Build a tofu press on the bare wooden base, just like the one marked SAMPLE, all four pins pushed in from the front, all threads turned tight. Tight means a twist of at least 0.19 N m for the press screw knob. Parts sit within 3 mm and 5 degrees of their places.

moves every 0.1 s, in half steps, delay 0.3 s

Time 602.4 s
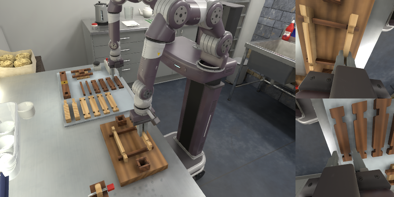C535 R455663533500600500409501460042e466537532 L498655394500600500591500541011e520533408

R499506498 L502504499
R500514496 L502508499
R500520496 L502514499499500498500
R501524497 L502518499
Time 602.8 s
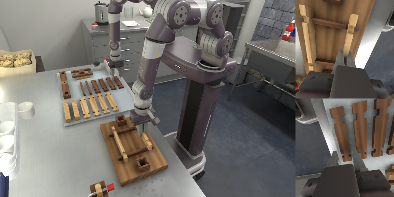C535 R454664533500600501409500460042e466537532 L498655394500600500591500541011e520533408

R500522500 L503518501
R503514501 L503516501
R503506501500500500500 L503514501
L503510501
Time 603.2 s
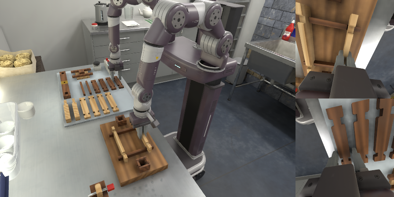C535 R454669533500600501409500460042e465542532 L498659394501600499591500541011e519536407

hold
R503502501500500500500
hold
R503502501500500500460 L502498499
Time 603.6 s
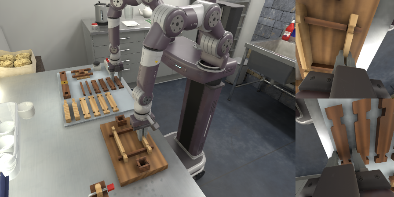C535 R454669533501600501409501460042e465543532 L498661394501600499591500541011e518539407

R503502501500500500460
R503502501500500500469
hold
hold
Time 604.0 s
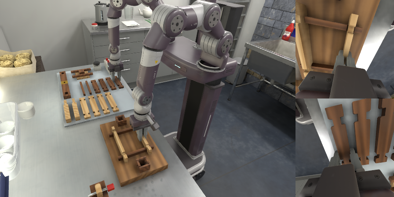C535 R454669533501600501409501460031e465543532 L498661393501600499591500541011e518539407

hold
hold
hold
R503486501 L503498501500500500525
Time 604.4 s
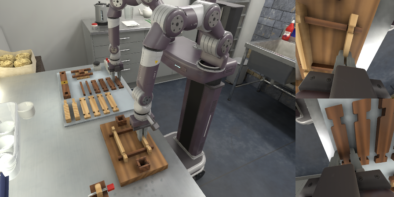C535 R454669533501600501409501460031e465543532 L498661393501600499591500541011e518539407

R502466496501500502500
R501446478499496510500
R504440453498490520500 L502496499
R504450427497484533500 L502486499
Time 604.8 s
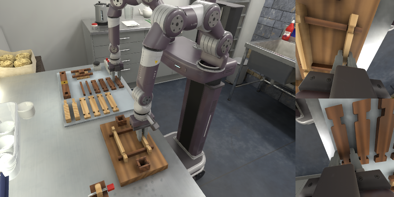C535 R454666532500600501409500460031e467540531 L498661394501600499591500541036e518538407

R506464407495478541500 L502472499
R506470397491476546500 L503456501
R505472395485476545500 L499442503500498500500
R505470395480474543500 L493436511500496500500
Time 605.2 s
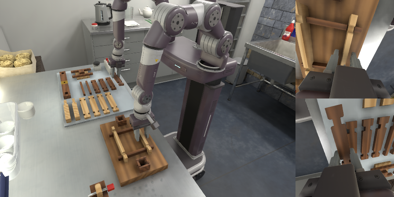C535 R454656518478598498416480450031e476530521 L498658393501600499591500541036e519536407

R507468394476474541500 L484436519500492500500
R509466393473476540500 L475442532500486500500
R508466391469476538500 L467448542502480499500
R509466390466476536500e551536473 L461452548502478499500e497484518
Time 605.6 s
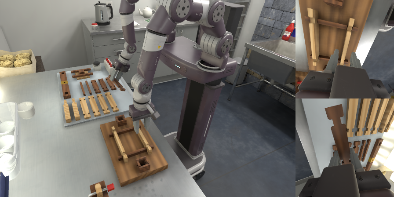C535 R455650496450585480437449441031e484531508 L496645395500600499590500544036e522525412

R512464391463476535500e544540472 L460452549500476500500e494472536
R514462394461478532500e516544457 L462452549500476500500e497474537
R514462394459478528500e504548450 L460454549501478502500e497488518
R515462392458478526500e503554448 L458460550501476502500e499490517
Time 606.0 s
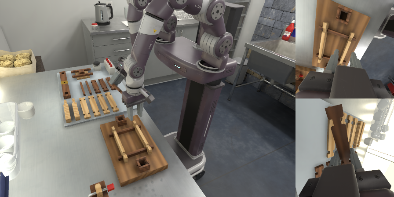C535 R457643473436561453464422448031e493538499 L489635405501600499582500558036e522518421

R516462393457480525500e508554453 L457462553500474500500e497490518
R517460395454480521500 L457464555500474500500
R519462401455480519500 L458468554500476500500
R516468419463484516500 L465476546502480499500
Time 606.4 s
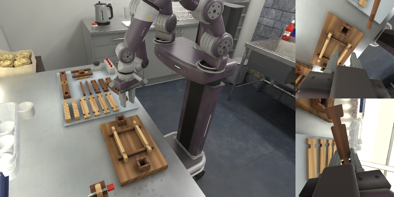C535 R459635450435530430486405471031e495549488 L479625416500600499570500572036e521514428

R513476442471490511500 L475484532503484501500
R507486470484494505500 L489492516
L497496507500498500500
R503498501
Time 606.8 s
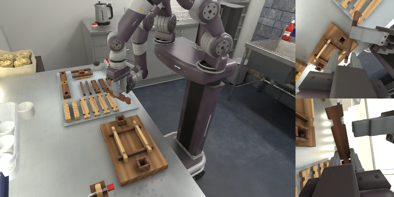C535 R462628432442502419499400498031e498558482 L471620425501600500558500582036e520514434

hold
L502500499
L498510501501500502500
L497520502499500503500
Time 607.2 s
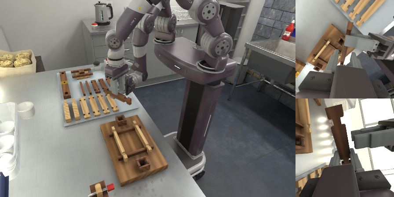C535 R463628431443500418500400500031e498559482 L471620426501600500557500582036e519514435

L498528504499500503500
L499530503
L501526502
L503518501
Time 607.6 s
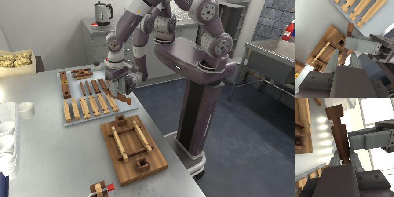C535 R463628431443500418500400500031e498559482 L470624426500600500557500582036e517516434

hold
hold
hold
L501500502500500500464
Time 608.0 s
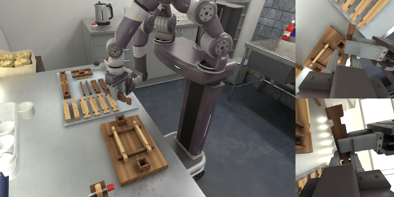C535 R463628431443500418500400500031e498559482 L470628426499600500557501582036e516519434

hold
hold
hold
hold
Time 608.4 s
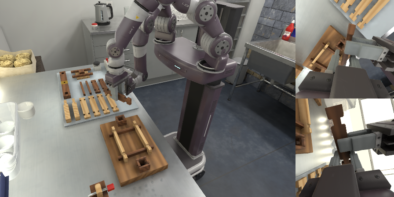C535 R463628431443500418500400500031e498559482 L470629426499600500557500582011e515519434

hold
R501498502500500500511
hold
hold
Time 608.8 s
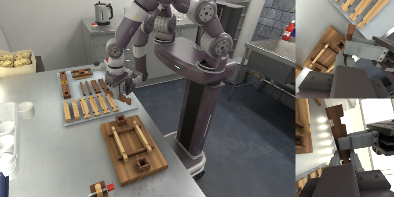C535 R463628431443500418500400500031e498559482 L470629426499600500557501582011e516519434

hold
hold
hold
R508498509
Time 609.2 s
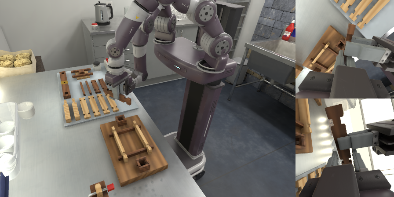C535 R463628431443501418499400500042e498559482 L470629426499600500557500582011e515519434

R518498524
R515504547508504497500 L506498494500496500500
R499514574524512492500 L512502481500490500500
R483524593537518484500 L520508464500480500500
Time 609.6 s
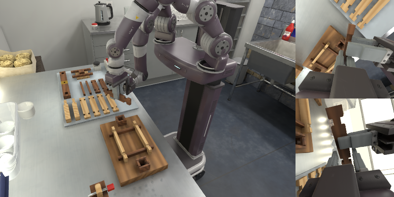C535 R464628433443501418499400500042e498559483 L470629426499600500557500582011e515519434

R472528598543522478500 L525512449498470501500
R468528600545524477500 L528514440498464501500
R469528602545524474500 L531514436500464500500
R470530603542524469500 L534514437500464500500
